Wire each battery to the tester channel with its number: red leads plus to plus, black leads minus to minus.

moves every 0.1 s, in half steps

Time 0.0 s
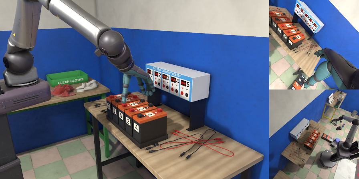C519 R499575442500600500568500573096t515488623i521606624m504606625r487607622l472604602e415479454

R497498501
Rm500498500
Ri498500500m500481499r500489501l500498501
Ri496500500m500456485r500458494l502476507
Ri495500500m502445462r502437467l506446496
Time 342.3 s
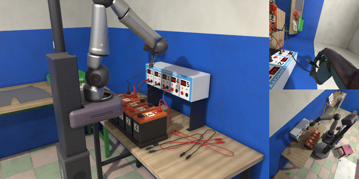C519 R529555577543536583418478553000t519536605i519555607m506545563r490543556l478542550e468483497

R507554468499494491500
R506576459501490487500
R500600448503486484500
R494618443504484480500
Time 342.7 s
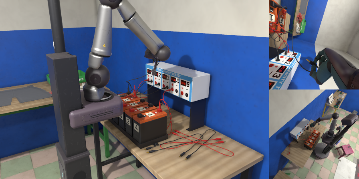C519 R530566571542533585415483549000t519536605i519555607m506545563r490543556l478542550e478485496

R485630444507482479500
R477636447511482479500
R470640453515482480500
R468640458519484480500t502522487i505478482
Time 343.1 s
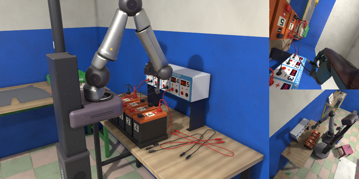C519 R528583564537526589409489541000t519536605i519555607m506545563r490543556l478542550e499494494

R470634463519488482500
R471624470520492484500
R478604480516494487500e602608469
R484582487511496489500
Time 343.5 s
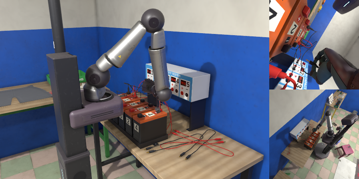C519 R523606559533511594406494534000t518536605i519555608m506545563r490543556l478542550e520512489

R490552493507498494500
R494530498
R496514498501500498500
hold
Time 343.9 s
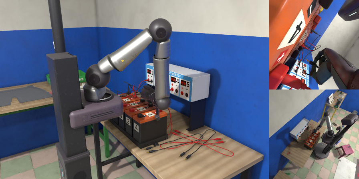C519 R522612558533507594406495533000t518536605i519555608m506545563r490543556l478542550e526519488

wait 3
R498498499
hold
R496498500
hold
hold
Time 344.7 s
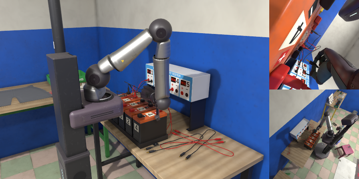C519 R522612558533507594406496533000t518536605i519555608m506545563r490543556l478542550e526519488

hold
hold
R500512496499500497500
R500524494499500493500
R500536494496500490500
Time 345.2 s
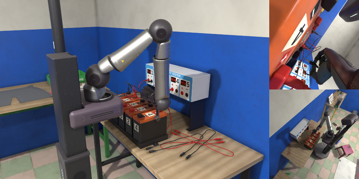C519 R522613558533507594406497533000t518536605i519555608m506545563r490543556l478542550e527520488

R499540497497500488500
R496536498
R496530498
R498520499
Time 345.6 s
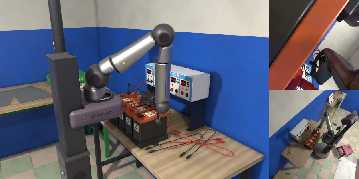C519 R522619557533507594406502533000t518536605i519555608m506545563r490543556l478542550e530525488

R498510499498500499500
R498504499
hold
hold
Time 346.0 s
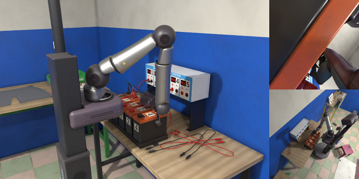C519 R522621557533507594406503533000t518536605i519555608m506545563r490543556l478542550e530526488

hold
R498508499502500501500
R498516499503500503500
R499524497504500506500
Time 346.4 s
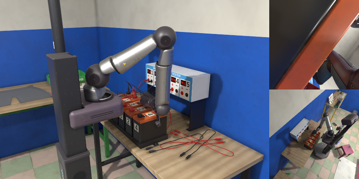C519 R522622558533507594406502533000t518536605i519556608m506545563r490543556l478542550e531527488

R499528497504500510500
R499528497506500511500
R501528498
R501522498504502506500
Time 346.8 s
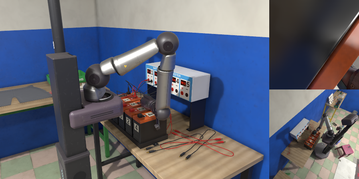C519 R522625558532506594406495533000t515537605i519556608m506545563r490543556l478542550e534533487

Rt505522485i505478483
hold
hold
R500512496498500499500
hold
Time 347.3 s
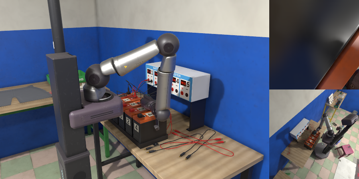C519 R522626558533506594406494533000t513537605i519556608m506545563r490543556l478542550e535534487

Rt506517490i504482488
R498506499t502506497i501493496
R496500498500500500500t500499500i500501500
R495496496t501497500i500503500
R492492488t501495500i500504500
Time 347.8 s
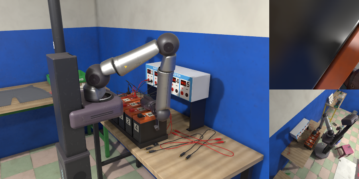C519 R522626557533507594406494533001t512536605i518558609m506545563r490543556l478542550e534534487

R487490475503500499500i500503499
R483488463t500498500i499503499m500500501r500499501l500500501
R482486460t502500501m500499505r500498504l500498504
R485484463t504501501i500501500m500498507r500499503l501497504
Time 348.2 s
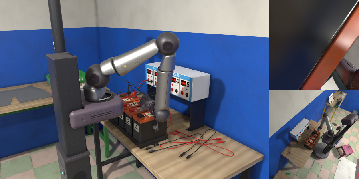C519 R520625554533506594406494533007t513531605i518562608m506545563r490543556l478542551e534533484

R489486474m500498508r500498506l500499504
R493492486m500500506r500499504l500500502
Rt501500500m500501504l500500502
Rm500500502r500500502
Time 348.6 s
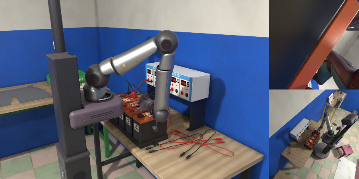C519 R519623550533505594406494533006t517532606i518562608m506543573r490540563l478540556e532531483

Rm500500502r500500502l501500502
Rm500500501r500500502
R497498497t500498500i499501500r500500502l500500502
R494492489494500504500r500500502
R487486475486500507500i500501500
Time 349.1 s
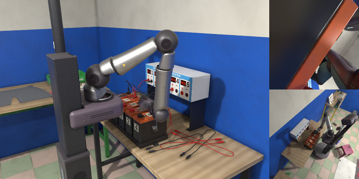C519 R519622549533507594406493533008t517531606i518563608m506543574r490540566l478540559e532530483

R476474453477500514500l501500501
R466464431469500522500
R466454410459500530500
R472448397455502535500
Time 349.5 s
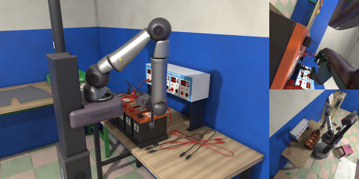C519 R514618538531527591407489535008t517530606i518563608m506543574r490540566l479540559e525518483

R487446392453508539500
R500448392452518541500
R516454400457532540500
R527460410462546538500
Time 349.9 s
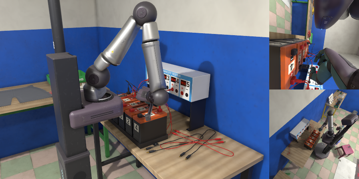C519 R515612523530552580413481545008t517530606i518563608m506543574r490540566l479540559e510503486

R536466420468558534500
R544472427471564533500
R552478433475566533500
R558482440480568533500
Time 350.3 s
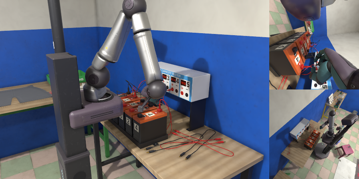C519 R523608509542572555440476576008t517530606i518563608m506543574r490540566l479540559e500495488

R563484444482570532500
R568486446485570531500
R571490450487572531500
R575494451491572531500
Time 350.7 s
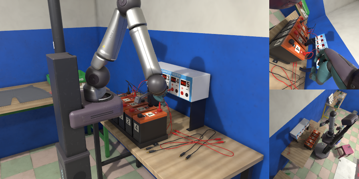C519 R534606500545584532476476594008t517530606i518563608m506543574r490540566l479540559e494492490

R580496456494572530500
R581500458496572529500
R584504462497574527500
R585506462499574528500
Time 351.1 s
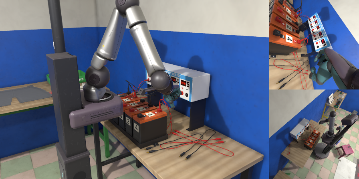C519 R547607493539591513518478596008t517530606i518563608m506543574r490540566l479540559e493491492

R586510465502574527500
R590512466504574526500
R591516469507574525500
R592520472507574525500
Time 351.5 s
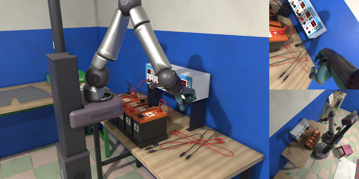C519 R560609488528596502556482581008t517530606i518563608m506543574r490540566l479540559e495492495

R592524474510574524500
R592528474510574522500
R593534476514576519500
R592538478515576517500
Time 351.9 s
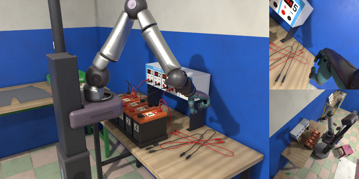C519 R573613484517598499582486556008t517530606i518563608m506543574r490540566l479540559e501495498

R591542480517576516500
R590546482518574514500
R589552485519574512500
R586558486519574510500
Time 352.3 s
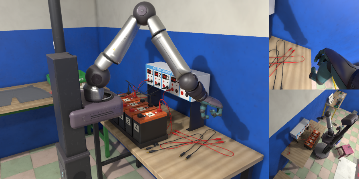C519 R589621481508600504599491512008t517530606i518563608m506543574r490540566l479540559e510502500

R583564489520576509500
R580570490519576506500
R577578493521576502500
R571586495520574500500
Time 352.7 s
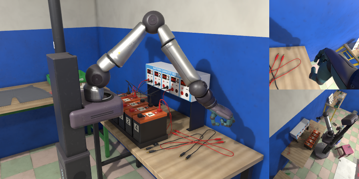C519 R600630480507599511597495476008t517530606i518563608m506543574r490540566l479540559e520511502

R565596499520572498500
R558604501517570496500
R546610504514566497500
R535610504508560497500
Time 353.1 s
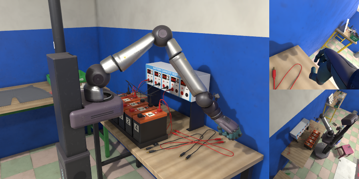C519 R611648480514597518579500438008t517530606i518563608m506543574r490540566l479540559e530527510

R522598505505546498500
R511580505501532498500
R506554502
R502532501500510500500
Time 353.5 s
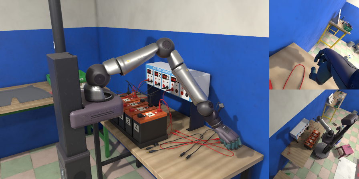C519 R613660481518597516567500425008t517530606i518563608m506543574r490540566l479540559e535542520

R500516500500504500500
R498506499
hold
hold
hold
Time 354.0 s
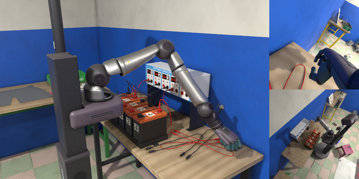C519 R614662481518597516566500425008t517530606i518563608m506543574r490540566l479540559e535544520

R512516512t500496500i499504500
R527536524
R540562534
R542576535
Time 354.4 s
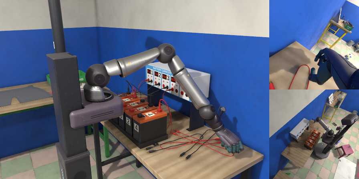C519 R618667485518597516566500425014t517527606i517567608m506543574r490540566l479540559e537549521

R532574527
R519562517
R508538508
R501520503
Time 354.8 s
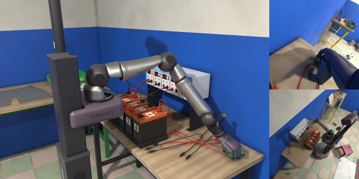C519 R621677487518597516566500425014t517526606i517567608m506543574r490540566l479540559e539560521

hold
hold
hold
Rt500505500i500495500
R497502501
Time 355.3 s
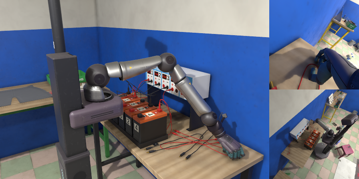C519 R621677488518597516566500425011t517528606i517565607m506543574r490540566l479540559e539561521

hold
R496500498i500495501
hold
Rt500502500i500495500
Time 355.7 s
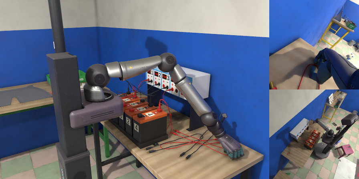C519 R621677487518597516566500425005t517532606i518560608m506543574r490540566l479540559e539560522

Rt501503501i501495500
Ri501495500
Rt500503500i500495500
Rt500503500i501495500
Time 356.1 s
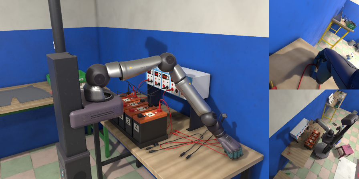C519 R621677487518597516566500425000t518535606i519554608m506543574r490540566l479540559e539560522

Rt500503500i501495500
Rt500503500i501495499
Rt499503500i500496499
Rt500504500i500497499
hold
Rt500502499
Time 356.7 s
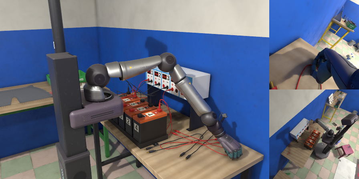C519 R621677488518597516566500425000t518538607i519551608m506543574r490540566l479540559e539560522

Rt501506496i502493495m500500498r500500498l500500498
Rt501511494i502489492m500500497r500500497
Rt502512493i503488492m500500497l500500497
Rm500500497r500500497
Rm500500497r500500497l501501498
Rm500500497r500500497l501501498
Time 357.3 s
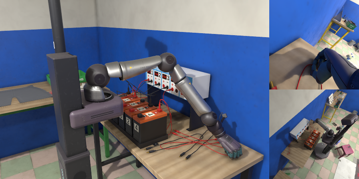C519 R621677487518597516566500425000t518538606i519550608m506544570r490540563l479540556e539560522

Rt501512493m500500497r500500497l500501498
Rm500500497r500500497l500500498
Rm500500497l500500498
R498498499m500500497r500501497l500501498
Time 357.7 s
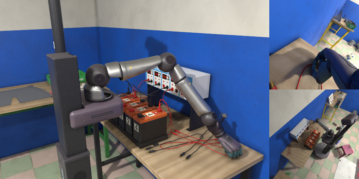C519 R621677487518597516566500425000t518538606i519550608m507544566r490540559l479541553e539560522

R498486499l500501498
R496468498m500501498
R498436499t501511494i502490493r499501499
R498404499t501507496i502493495
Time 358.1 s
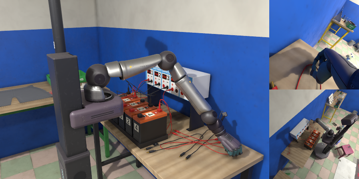C519 R621673487518597516566500425000t518538606i519550608m507545563r490541557l478542551e538557521

R498372499t500506497i501494496m500501499r499501499
R496352500500496500500r500502499
R491340505500488500500
R485336509500480500500t501507496i502493495
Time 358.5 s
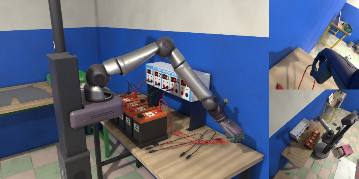C519 R621656487518597516566500425000t518537606i519550608m507545562r490543556l478542551e534538518

R473334517500468500500t501509495i502492494
R464334524500458500500t501510495i502491494
R454334531500450500500t501511494i502490493
R450334535500446500500t501512493i502489492e398372357
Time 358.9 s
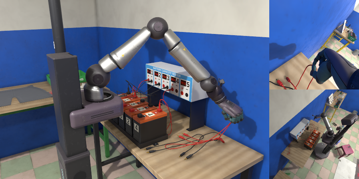C519 R617630490515597519578500437000t518538606i519550608m507546562r490543556l478542551e523515506

R450332535500444500500t501513493e391394341
R457330534500444500500i502488491
R474328526501442498500
R492330518501442498500
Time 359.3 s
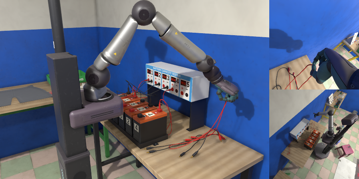C519 R610606495509597522592500461000t518538607i520550608m507546562r490543556l478542551e507501482

R514336508501442498500
R530352500502446501500
R528394496502460501500
hold
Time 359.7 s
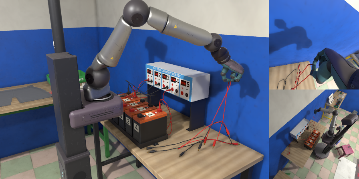C519 R612580497502597523600500493000t518538607i520550608m507546562r490543556l478542551e502502465

R503472497503488499500
R498490499
hold
hold
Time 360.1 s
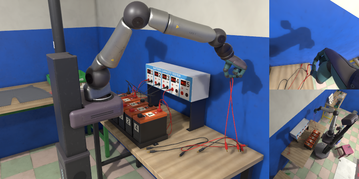C519 R613577497501597524600500498000t518538607i520550608m507546562r490543556l478542551e502504462

R497498501
hold
hold
hold
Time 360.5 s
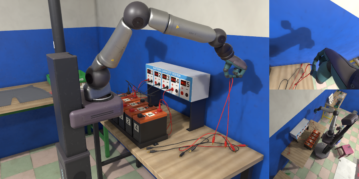C519 R613577497501597524600500498000t518538607i520550608m507546562r490543556l478542551e502504462

R495498502
hold
hold
hold
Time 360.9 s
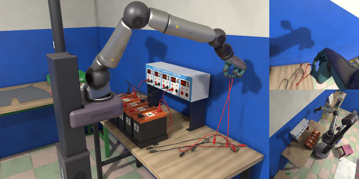C519 R613577497501597524600500498000t518538607i520550608m507546562r490543556l478542551e502504462

hold
hold
hold
hold
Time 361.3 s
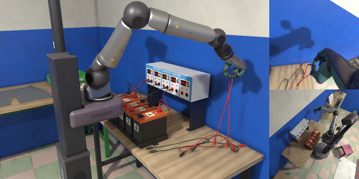C519 R613577497501597524600500498000t518538607i520550608m507546562r490543556l478542551e502504462

hold
hold
hold
hold
